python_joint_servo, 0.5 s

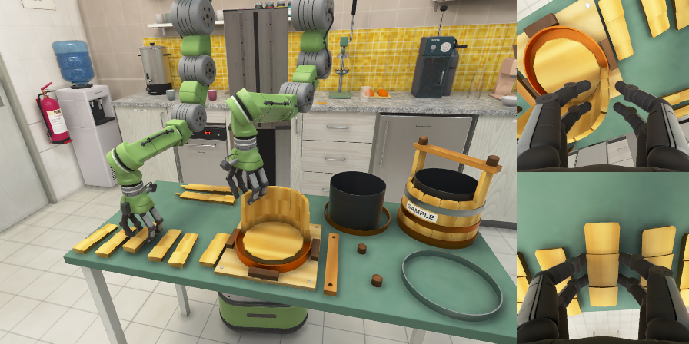R joints 19 4 13 72 35 -109 -61, 463 -330 822, 0 0 -100, 23 97 0, 38, tips 18 -27 146, 18 28 146, -18 27 146, -18 -27 146. L joints -28 -12 59 56 135 129 -144, 445 -3 953, -2 -2 -100, -58 -82 3, 34, tips 19 25 146, 18 -25 147, -18 -25 147, -18 25 147. Torso joints 844. Base. Camera 1169 96 1370, -90 -8 -43, -7 100 -4
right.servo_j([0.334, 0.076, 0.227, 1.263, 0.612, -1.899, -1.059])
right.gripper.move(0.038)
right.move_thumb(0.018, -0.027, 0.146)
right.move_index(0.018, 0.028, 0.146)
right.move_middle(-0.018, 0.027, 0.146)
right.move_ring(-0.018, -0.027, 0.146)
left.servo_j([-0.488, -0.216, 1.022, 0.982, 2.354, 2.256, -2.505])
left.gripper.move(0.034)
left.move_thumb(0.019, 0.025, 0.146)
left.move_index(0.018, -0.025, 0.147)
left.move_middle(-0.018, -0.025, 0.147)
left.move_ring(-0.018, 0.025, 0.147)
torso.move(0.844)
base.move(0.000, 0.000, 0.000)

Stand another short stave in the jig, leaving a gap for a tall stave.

right.servo_j([0.336, -0.021, 0.436, 1.305, 0.972, -2.303, -0.677])
right.gripper.move(0.024)
right.move_thumb(0.018, -0.018, 0.144)
right.move_index(0.018, 0.015, 0.143)
right.move_middle(-0.018, 0.014, 0.143)
right.move_ring(-0.018, -0.013, 0.143)
left.servo_j([-0.499, -0.316, 1.154, 1.060, 2.273, 2.409, -2.459])
